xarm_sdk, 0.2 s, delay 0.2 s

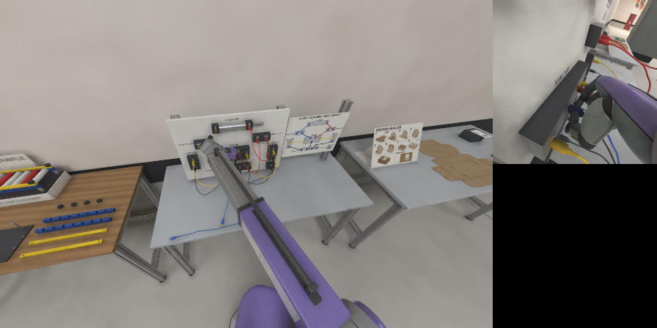R 774 454 230, 39 17 -90, 45 -90 3, 0, tips 17 36 104, 19 58 104, 7 32 70, -8 28 64, -17 31 56. Base. Camera 35 189 920, 70 15 -70, 21 -98 0
arm.set_servo_cartesian([774.4, 453.7, 229.7, 178.4, -25.3, 27.1])
arm.set_gripper_position(0)
arm.move_thumb(17.2, 36.4, 103.5)
arm.move_index(18.9, 58.4, 103.6)
arm.move_middle(7.0, 32.0, 69.7)
arm.move_ring(-7.6, 28.3, 64.1)
arm.move_little(-16.5, 31.4, 56.1)
base.move(0.0, 0.0, 0.0)

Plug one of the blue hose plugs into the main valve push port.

arm.set_servo_cartesian([780.6, 458.2, 229.0, 178.4, -25.2, 27.3])
arm.move_thumb(20.0, 50.2, 94.6)
arm.move_index(22.9, 43.3, 93.6)
arm.move_middle(6.9, 31.8, 69.6)
arm.move_ring(-7.8, 28.1, 63.2)
arm.move_little(-16.7, 31.0, 57.4)
base.move(0.1, 0.1, 0.0)
